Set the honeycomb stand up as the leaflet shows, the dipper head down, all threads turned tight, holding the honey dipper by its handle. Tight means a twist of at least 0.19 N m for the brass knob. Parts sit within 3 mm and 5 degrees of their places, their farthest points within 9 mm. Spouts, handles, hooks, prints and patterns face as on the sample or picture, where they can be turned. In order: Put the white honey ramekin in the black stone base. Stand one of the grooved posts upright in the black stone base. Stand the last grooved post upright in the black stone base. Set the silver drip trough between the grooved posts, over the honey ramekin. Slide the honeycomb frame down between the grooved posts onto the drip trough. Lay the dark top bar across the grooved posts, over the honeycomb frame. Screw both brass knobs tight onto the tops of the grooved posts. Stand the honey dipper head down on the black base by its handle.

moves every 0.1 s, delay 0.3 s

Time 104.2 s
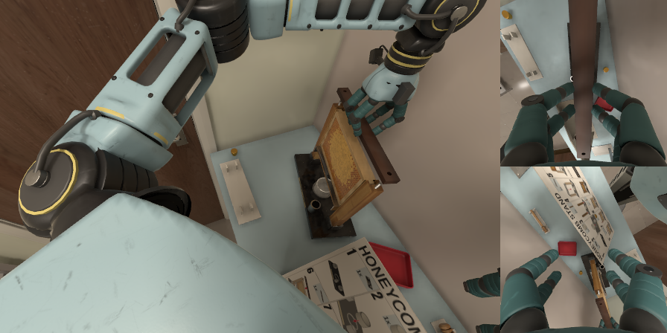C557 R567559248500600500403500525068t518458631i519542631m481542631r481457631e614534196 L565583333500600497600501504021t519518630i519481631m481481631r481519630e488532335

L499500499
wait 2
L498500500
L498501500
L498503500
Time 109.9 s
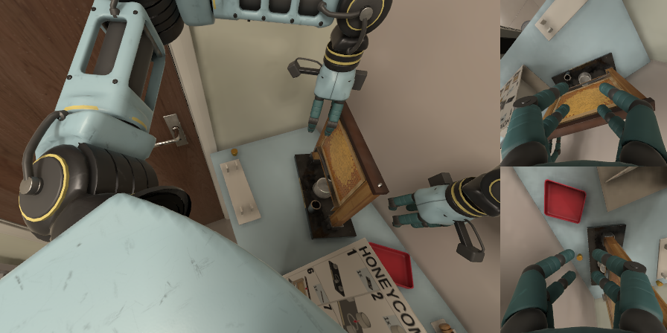C557 R588613293500599516400500503023t518480631i519520631m481519631r481480631e615559213 L541585339506600498528500596042t519529631i519471631m481471631r481529631e460529341

R505535533500500499500 L476518501500475499500
R505535532 L475519501500475499500
R505535532 L475521503500475499500
R505535532500501500500 L474523504500475499500
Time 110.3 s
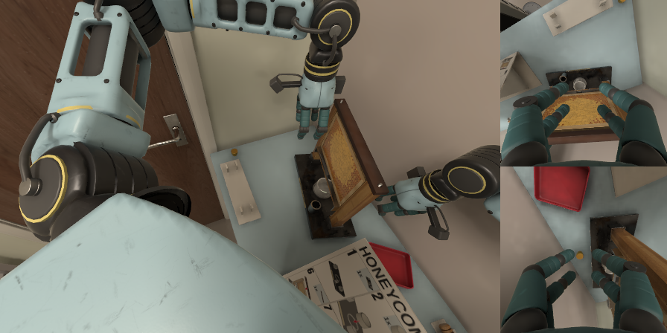C557 R590624304500599515400499503023t518480631i519520631m481519631r481480631e612564223 L533590339508600500500500600042t519529631i519471631m481471631r481529631e452530341

R505536531 L474525505500474499500
R504536531499501500500e476513533 L473527507500474499500
R504536529 L472529510500475499500
R503535526499501499500 L471531512500475499500
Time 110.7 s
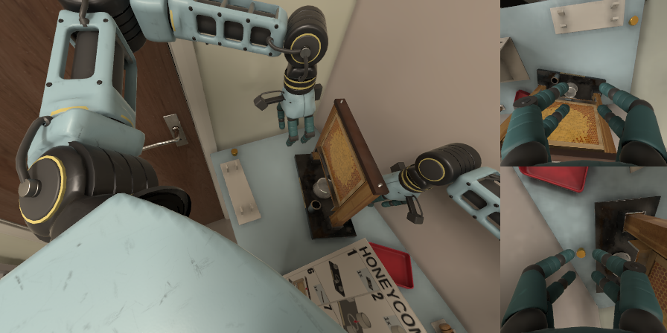C557 R591636314500599514400499503023t518480631i519520631m481519631r481480631e607569232 L526597341509600503472500596042t519529631i519471631m481471631r481529631e444533341

R502529519 L470533515500475499500e478515496
R501522511500501499500 L469534518501475500500e477514495
R501513505 L468536521501475500500e479522495
L468538523501474500500
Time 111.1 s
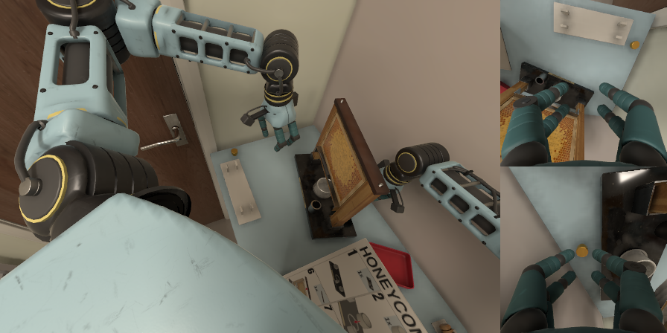C557 R593646322500599512400500504023t518480631i519520631m481519631r481480631e600572240 L518606344510599505449501586042t519529631i519471631m481471631r481529631e438537340

L467539526501474500500
L466540529501474500500
L466541531501475500500
L466542532501475500500
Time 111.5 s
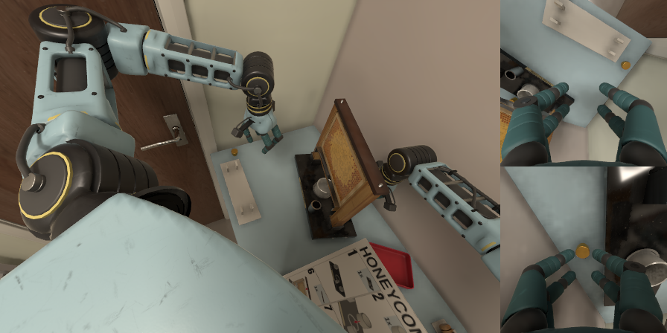C557 R593651325501599512400500504023t518480631i519520631m481519631r481480631e596575244 L508618351508599507427501569042t519529631i519471631m481471631r481529631e430543338

L467542532501475500500
Re499499501 L469542532501474500500e498516499
L471541530501475500500e501516500
L474539528501475501500
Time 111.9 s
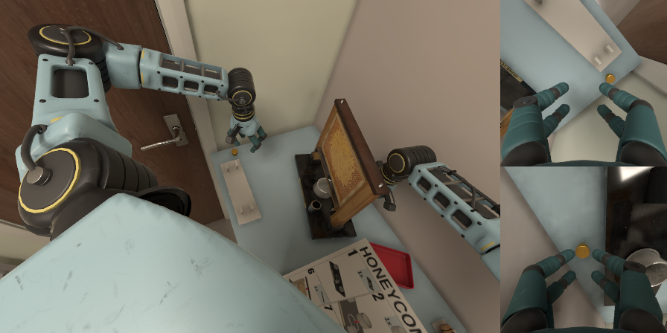C557 R593651325501599512400500504023t518480631i519520631m481519631r481480631e596575244 L496633363506599510409501543042t519529631i519471631m481471631r481529631e425550336

L479533522501478500500
L485527516501481500500
L491518509501486500500
L496511504501490500500
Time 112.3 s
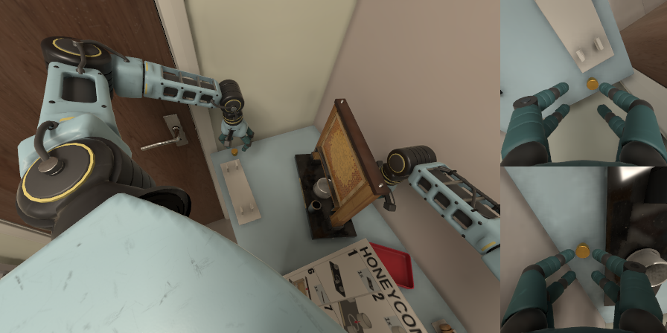C557 R593651325501599512400500504023t518480631i519520631m481519631r481480631e596574244 L487646373502599511401500516042t519529631i519471631m481471631r481529631e426554336

hold
L500502499
hold
hold
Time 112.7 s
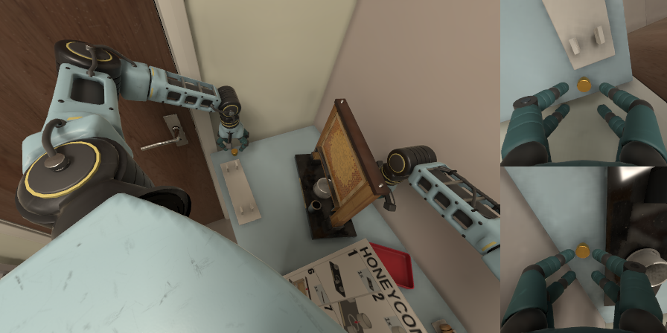C557 R593651325501599512400500504023t518480631i519520631m481519631r481480631e596574244 L485651375501599512400500503042t519529631i519471631m481471631r481529631e427556337

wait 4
L501498498
hold
hold
hold
R500507498 L500506498t500496500i500505500m500505500r500496500
R501514498 L500514498
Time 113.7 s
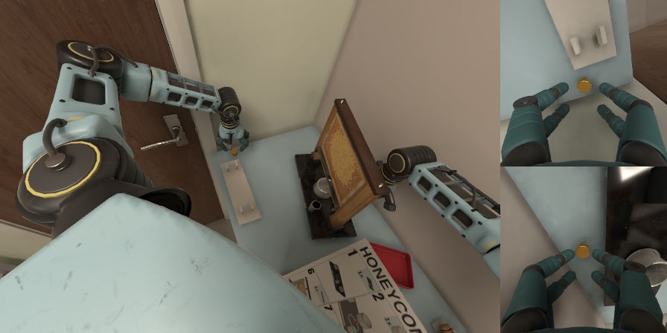C557 R593651325501599512400500504023t518480631i519520631m481519631r481480631e596574244 L485651375501599512400501502042t519529631i519471631m481471631r481529631e427556337

R501522498 L500521498t500496500m500505500r500496500
R501525498 L500524499t500496500i500504500m500505500r500496500
R500523498500501500500 L500522499t500496500i500504500m500505500r500496500
R500518498 L500517498t500496500r500496500
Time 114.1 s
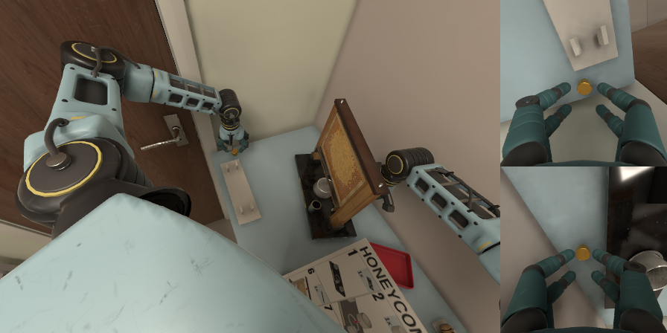C557 R593653325501599512400500504023t518480631i519520631m481519631r481480631e596575244 L485654375501599512400500502035t519526631i519475631m481474631r481526631e428556338

R500510498 L499510498t500500501i500501500m500501500r500499500
Lt500494498i500510497m500510497r500490497
Lt500499500i500501500m500501500r500498500
Lt500492498i500511497m500512497r500489497
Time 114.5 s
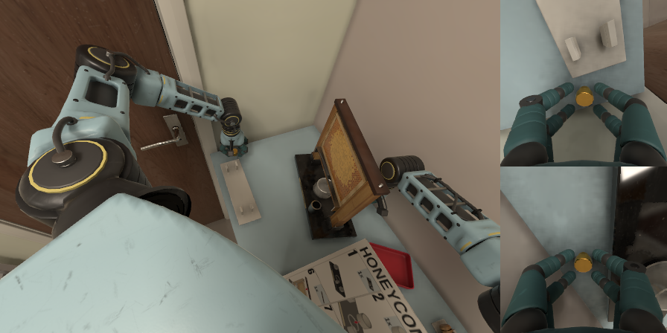C557 R593661325501599512400500505023t518480631i519520631m481519631r481480631e592579246 L485661375501599512400500502026t519522631i519479631m481479631r481522631e432559339

Lt500501501i500497501m500496501r500503501
Lt500502501
Rt500504500i500496500m500496500r500504500 Lt500498501i500501502m500501502r500500502
Li500502501m500503501r500498501
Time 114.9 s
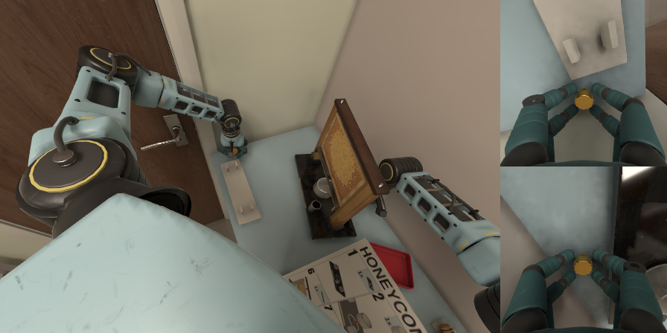C557 R593661325501599512400500505023t518480631i519520631m481519631r481480631e592579246 L485661375501599512400501502015t519517630i519486629m481486629r481515629e432559339

Rt500504500i500496500r500504500 Li500503501r500497501
Rt500504500i500496500m500496500r500504500 Lt500496500i500504500m500505500r500496500
Rt500504500i500496500m500496500r500504500 Lt500496500i500505500m500505500r500496500
Rt500504500i500496500m500496500r500504500 Lt500496500i500505500m500505500r500495500
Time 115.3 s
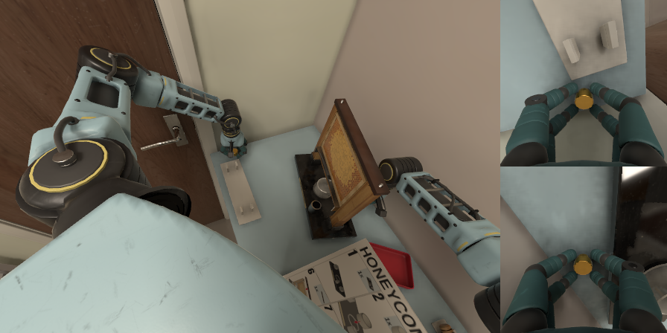C557 R593661325501599512400500505017t518483631i519517631m481517631r481483631e592579246 L485661375501599512400501502014t519515631i519485631m481485631r481516631e432559339

Rt500504500i500496500m500496500r500504500 Lt500496500i500505500m500505500r500496500
Rt500504500i500496500m500496500r500504500 Lt500496500i500505500m500505500r500496500
Rt500504500i500496500m500496500r500504500 Lt500496500i500505500m500503500r500495500
Rt500504500i500496500m500496500r500504500 Lt500495500i500505500m500499500r500495500
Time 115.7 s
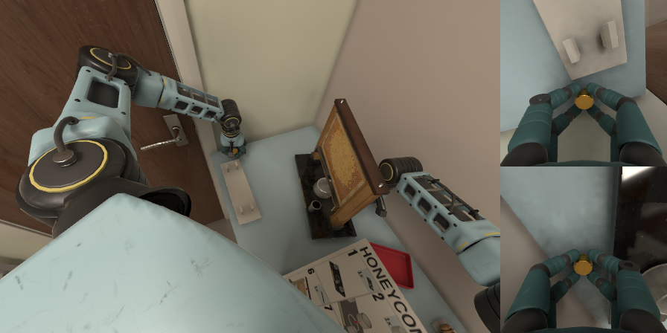C557 R593661325501599512400500505008t518488631i519512631m481512631r481487631e592579246 L485661375501599512400501502005t519511631i519490631m481490631r481512631e432559339

Rt500505500i500495500m500496500r500504500 Lr500495500
Ri500501500m500495500r500499500 Lt500497499i500506498m500507498r500495498
Rt500502499i500497499m500497499r500503499 Lt500493496i500513493m500515494r500489494
Rt500506497i500489495m500490495r500511495 Lt500488494i500520489m500522490r500482490
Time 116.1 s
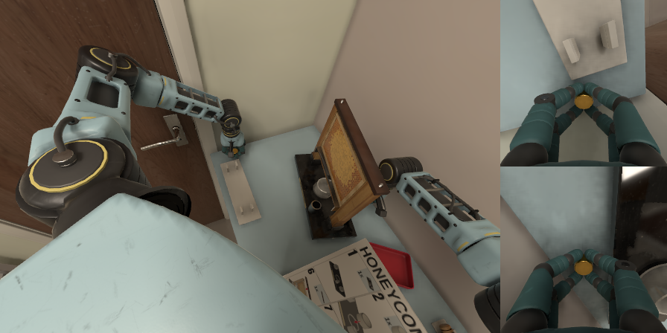C557 R593661325501599512400500505001t519492631i519509631m481509631r481491631e592579246 L485661375501599512400501502000t519507631i519493632m481491632r481509632e432559339

Rt500511494i500481491m500482491r500520491 Lt500487493i500521488m500521488r500481489
Rt500513494i500480490m500481490r500520490 Lm500520489r500481490
Rr500518491
Lt499488494
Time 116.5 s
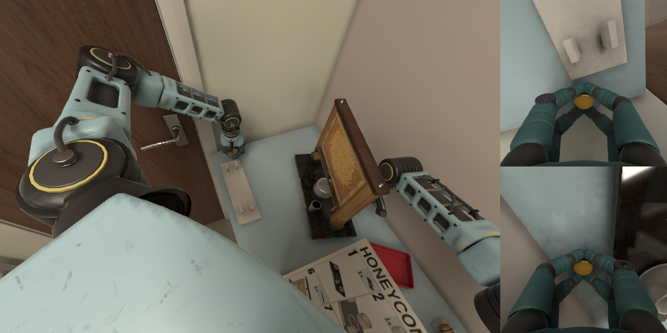C557 R593661325501599512400500505000t519494630i519506631m481506630r481494630e592579246 L485661375501599512400501502000t519506630i519495631m481495631r481507631e432559339

Rt499511494
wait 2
R500490498500499500500 L501491498
R499479497501498500500 L502482498500502500500
R496462491502493500500 L507473494501509500500
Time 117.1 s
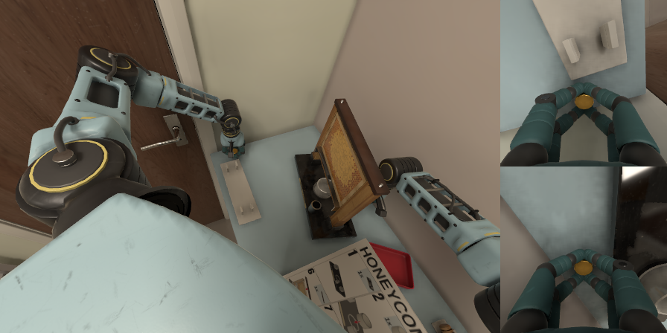C557 R593661325501599512400500505000t519495630i519506631m481506630r481494630e592579246 L485661375501599512400501502000t519505630i519494631m481495631r481507631e432559339

R491448484503486500500 L513466489503516500500
R487441475504480501500 L521460482504521500500
R485440470504477501500e533473469 L529456478504524500500
R486441469503475501500 L535452475504525499500
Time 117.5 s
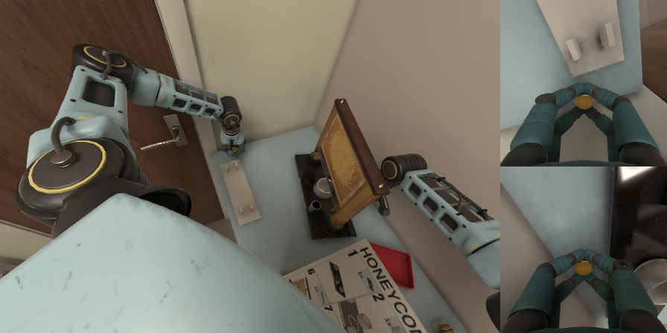C557 R593656324501599513400500503000t519495630i519506631m481506630r481494630e595577243 L486657375501599512400501505000t519505630i519494631m481495631r481507631e430558338

R489442472502474501500 L540450473503526499500
R493442477501474501500 L542449472503526499500
R496441481501473501500 L543448472502526499500
R499439485500473501500 L544447472502526499500
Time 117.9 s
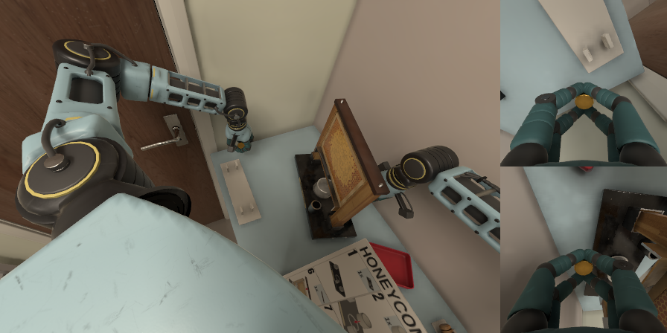C557 R588635316496598517403501477000t519495630i519506631m481506630r481494630e608567231 L495642368506599516405500533000t519505630i519494631m481495631r481506631e427554337

R501438488500473501500 L544447474501526499500
R502438491499473500500 L543447476501526499500
R501439493499473500500e501475502 L541447480500526499500
R499441494499473499500e499474507 L539448484500527499500
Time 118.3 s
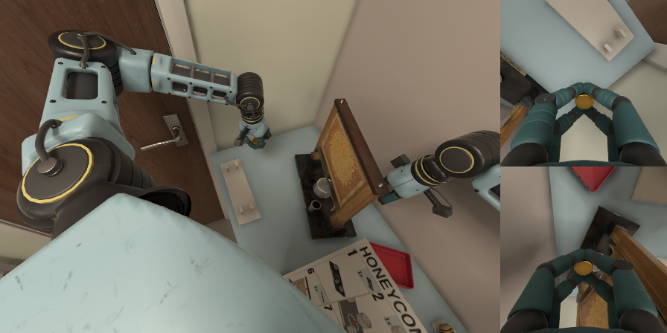C557 R587619311492598517412501453000t519495630i519506631m481506630r481494630e611562227 L508628361511598516417500555000t519505630i519494631m481495631r481506631e430551339

R495443494498474499500 L537449488500527500500
R490447494498474498500 L535451493499526500500
R485451493498474498500 L532453497499526501500
R479457491498474497500 L530456501499526502500e533483504
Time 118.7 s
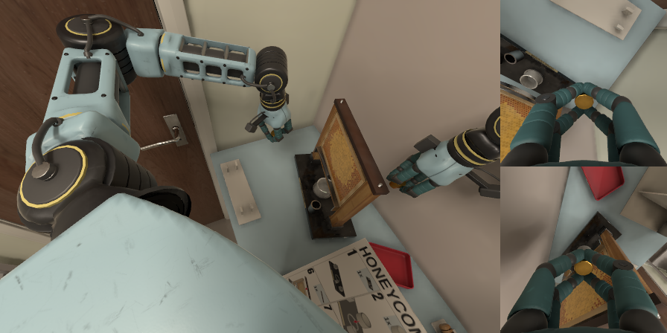C557 R587598308487598513432500427000t519495630i519506631m481506630r481494630e611552227 L523609354516598513439500579000t519505630i519494631m481495631r481506631e439545342

R473462490498474496500 L528458505499526503500e533481502
R466469489498474495500 L527461507499526503500e536483501
R461476488498475494500e489482515 L527464509499526503500
R458485487498475494500 L527467509500526504500
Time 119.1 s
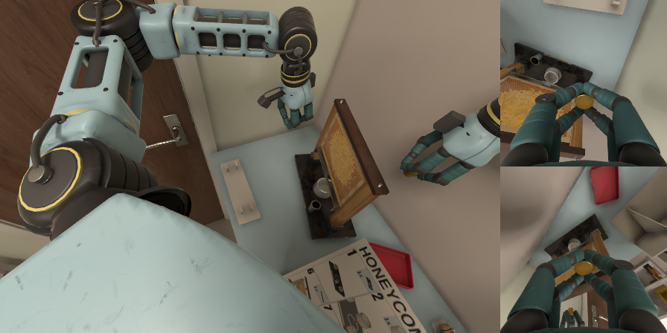C557 R583584306487599507452500412000t519495630i519506631m481506630r481494630e610547230 L532597353517598507461500592000t519505630i519494631m481495631r481506631e446542343

R457494487498476494500 L528471509500525504500
R462504488499478494500 L529475508501525504500
R470511490499481494500 L531478507501525504500
R481514493500486496500 L533482505501526504500
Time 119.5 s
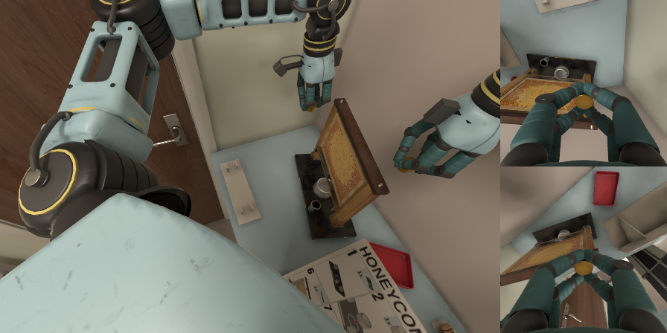C557 R570576303493600502482500402000t519495630i519506631m481506630r481494630e606541236 L542583357514599500492501600000t519505630i519494631m481495631r481506631e460535343

R489513495500490497500 L533485503502526504500
L534490502502526504500
R498504497 L533493501502526504500
L531499500503525504500
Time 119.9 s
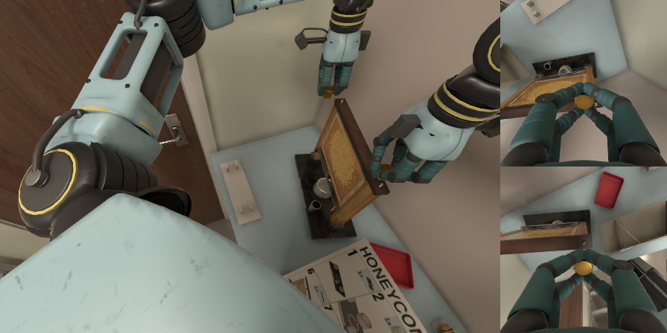C557 R561578300499600500500500400000t519495630i519506631m481506630r481494630e604541239 L550577359510600498517501599000t519505630i519494631m481495631r481506631e472533341

L528504499503525503500
L522511498503522503500
L517515498503520502500
L510515498502515501500
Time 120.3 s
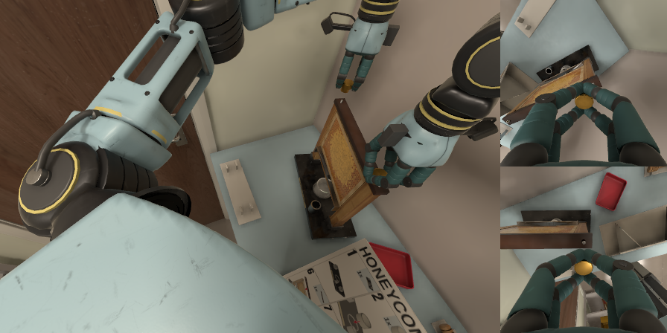C557 R560580300500600500505500400000t519495630i519506631m481506630r481494630e604542239 L561575360504600497544501590000t519505630i519494631m481495631r481506631e487533335

L505512499502510501500
L501508499
hold
hold
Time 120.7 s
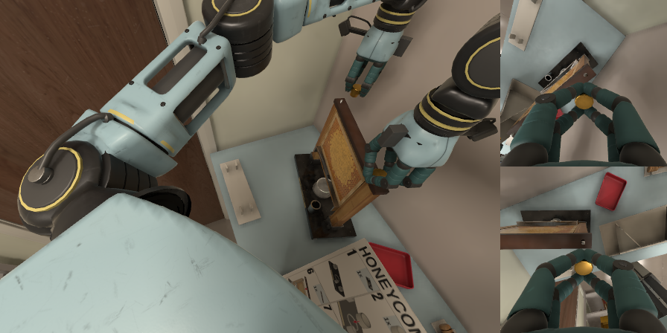C557 R560581300500600500505500400000t519495630i519506631m481506630r481494630e604542239 L568579360500600499565501576000t519505630i519494631m481495631r481506631e497536330

hold
hold
hold
hold
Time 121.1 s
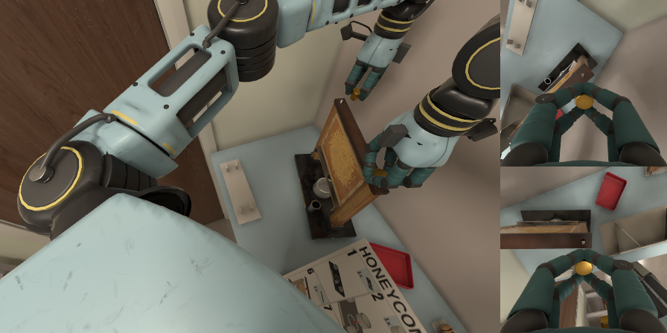C557 R560581300500600500505500400000t519495630i519506631m481506630r481494630e604542239 L568581360500600500567500574000t519505630i519494631m481495631r481506631e498536330

R499500500 L497500498
L496500498
hold
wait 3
R501499498500497500500 L499499498500478500500
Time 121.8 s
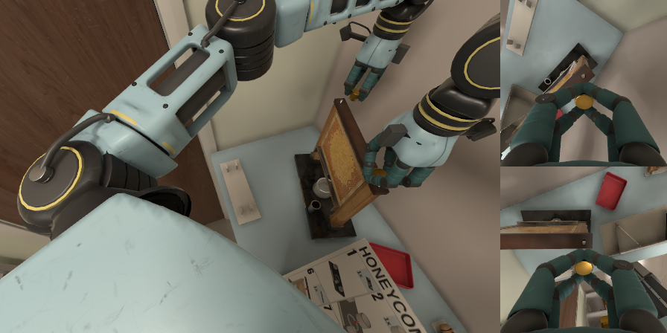C557 R560581300500600500505500400000t519495630i519506631m481506630r481494630e604542239 L568581360500600500567500575000t519505630i519494631m481495631r481506631e497536331

R503500498500494500500 L499499498500456500500
R507501499500488500500 L499499498500438500500
R510502499500484500500 L498499498500430500500
R512503499500481500500 L498499499500428500500
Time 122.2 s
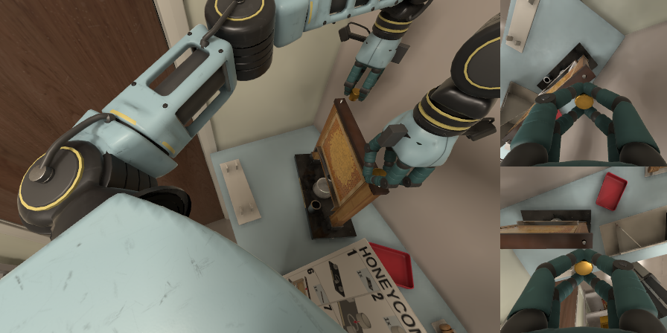C557 R560581300500600500507500400000t519495630i519506631m481506630r481494630e604542239 L568581360500600500552500585000t519505630i519494631m481495631r481506631e497536331

R512503499500482499500 L498499499500427500500
R510502499500485499500 L499499498500427500500
R507502499500488499500 L499499498500426500500
R504503499 L498499498500426500500
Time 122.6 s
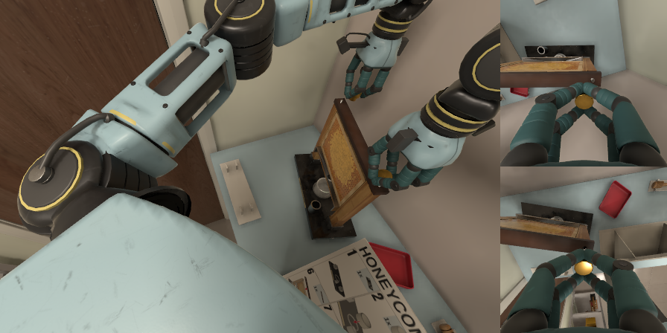C557 R563582300500600500523500403000t519495630i519506631m481506630r481494630e605543238 L567581360500600500487500599000t519505630i519494631m481495631r481506631e497536331

R501505499 L498499498500430500500
R500504499 L497500500500446500500
L495500501500464500500
L493501503500474500500
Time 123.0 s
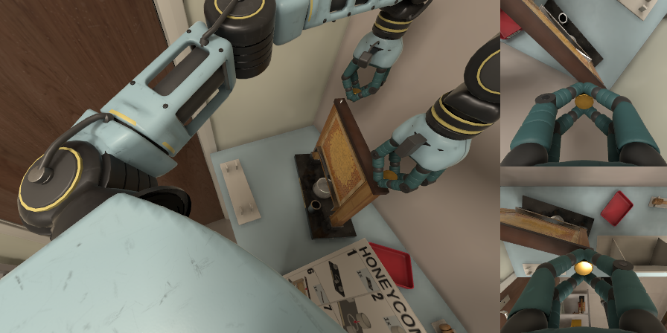C557 R566583300501600500535499407000t519495630i519506631m481506630r481494630e605545237 L567581360500600500414500551000t519505630i519494631m481495631r481506631e497535331

L490502505500477500500
L489503506500477500500
L489503507500477500500
L491502505500481500500
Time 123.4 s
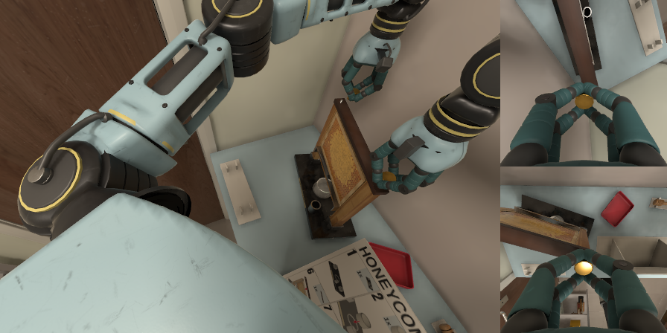C557 R566584300501600500536499407000t519495630i519506631m481506630r481494630e606545237 L566582362500600500401500516000t519505630i519494631m481495631r481506631e495535332

L493501504500485499500
L495503501
L497504500500495500500
L497504498
